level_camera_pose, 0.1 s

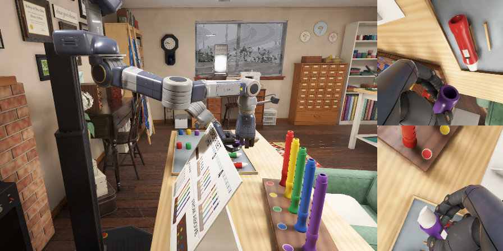R 251 341 909, 15 76 63, -15 65 -75, 23, tips 15 27 125, 24 65 126, 6 65 125, -10 40 65, -22 39 59. L 213 361 935, 97 24 9, 12 -73 67, 22, tips 15 -28 124, 24 -66 125, 6 -65 125, -10 -43 56, -22 -42 51. Base. Camera 496, 0 29 96, 100 1 0
R563585477515576563485565425023t500500500i500500500m500500500r500500500l500500500 L553590484597524509512427567022t500500500i500500500m500500500r500500500l500500500 B500500500

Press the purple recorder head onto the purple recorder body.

R563585477515576563485565425007t502522493i498487496m499488495r500500498l501500498 L553590484597524509512427567008t500499500
